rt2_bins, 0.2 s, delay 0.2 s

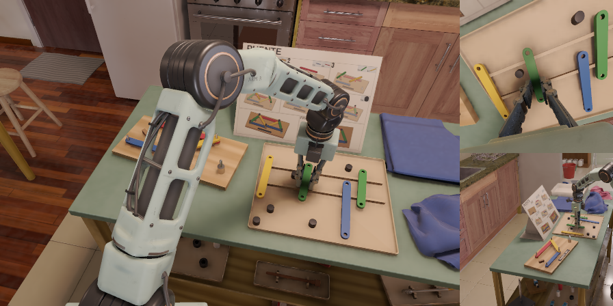R 447 -359 37, 0 0 -100, -31 -95 0, 21. Base. Camera -128 -148 748, 69 0 -72, 0 -100 0

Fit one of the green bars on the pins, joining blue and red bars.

0 129 129 142 128 128 128 255 128 128 128
